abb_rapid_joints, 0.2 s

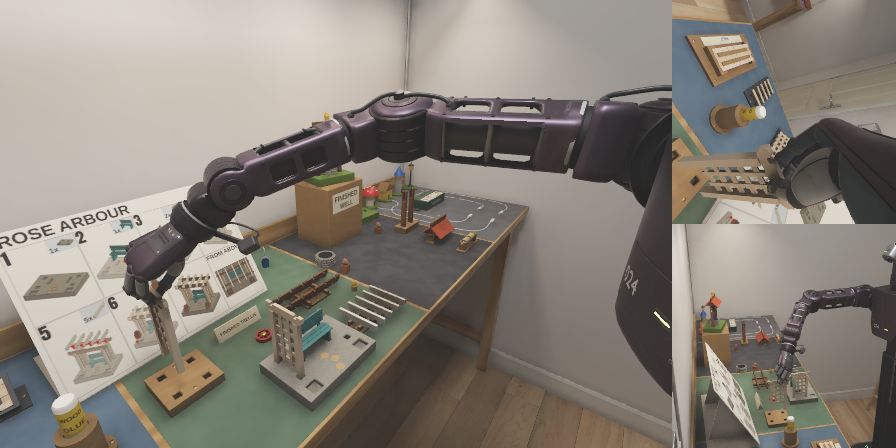R joints 95 13 -112 59 98 -27 -34, 690 18 193, 48 -13 -87, 32 95 4, 1, tips 13 32 104, 21 46 105, 5 46 105, -9 35 47, -17 32 45. Torso joints 738. Base. Camera 281 322 471, 34 -86 -38, -94 -35 -3
MoveAbsJ [94.5,13.2,-111.9,58.8,98.4,-26.8,-33.6], vmax, fine, tool0;
g_MoveTo 0.8;
Set_thumb [12.9,32.3,104.1];
Set_index [20.6,45.7,105.2];
Set_middle [4.8,45.6,105.2];
Set_ring [-8.7,35.0,47.4];
Set_little [-17.3,32.3,45.2];
Set_torso [738.2];
Set_base [0.0,0.0,0.0];

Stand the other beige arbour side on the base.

MoveAbsJ [99.8,22.8,-114.1,72.5,94.2,-26.6,-28.2], vmax, fine, tool0;
g_MoveTo 0.2;
Set_thumb [14.9,49.2,97.2];
Set_index [18.1,37.2,102.2];
Set_middle [4.6,37.0,101.3];
Set_ring [-8.9,35.3,46.9];
Set_little [-17.0,33.0,45.4];
Set_base [0.0,-0.1,0.0];
